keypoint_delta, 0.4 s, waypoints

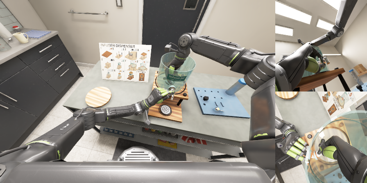R 201 399 381, 11 73 -68, -37 66 65, 0, tips 37 81 89, 20 46 121, 6 43 74, -10 40 66, -21 39 60. L 192 426 318, 95 0 31, 0 100 2, 5, tips 15 -34 124, 15 -63 125, 7 -46 62, -10 -43 56, -22 -42 51. Base. Head 0 52. Camera 601, 0 78 62, 100 0 0

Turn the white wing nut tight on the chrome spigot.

R492508502501500500501500500t499502498i500502501m500500500r500500500l500500500 L501500500500495500500506501t506465482i511547469m500500499r500500499l501500499 B500500500 E500500
